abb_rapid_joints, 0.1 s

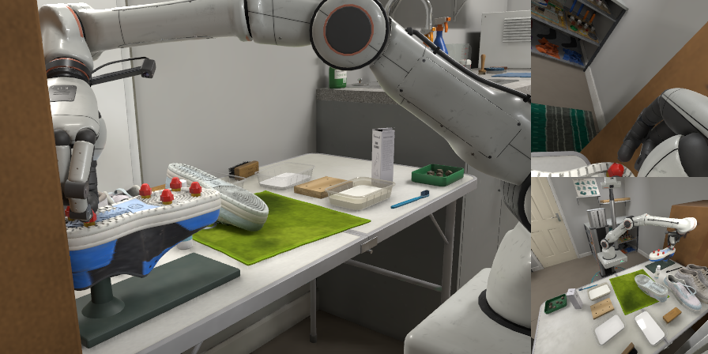R joints -32 45 49 -3 126 -153, 504 453 857, -9 8 -99, -80 59 12, 9, tips 25 45 154, 25 89 157, 9 61 105, -14 57 94, -30 55 84. Torso joints 282. Base. Camera -112 767 1072, 66 -71 -24, -74 -67 -3
MoveAbsJ [-32.3,45.3,48.8,-3.0,125.6,-152.9], vmax, fine, tool0;
g_MoveTo 8.7;
Set_thumb [24.6,45.0,154.4];
Set_index [24.7,88.7,156.6];
Set_middle [9.3,61.4,104.9];
Set_ring [-14.1,56.7,93.6];
Set_little [-30.1,55.2,84.3];
Set_torso [282.1];
Set_base [0.0,0.0,0.0];

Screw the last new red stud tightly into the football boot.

MoveAbsJ [-32.8,47.7,45.0,-6.5,130.6,-155.8], vmax, fine, tool0;
g_MoveTo 8.2;
Set_thumb [24.7,44.8,154.5];
Set_index [25.1,88.1,156.7];
Set_middle [9.2,61.5,105.3];
Set_ring [-14.2,56.7,93.4];
Set_little [-29.6,55.3,83.5];
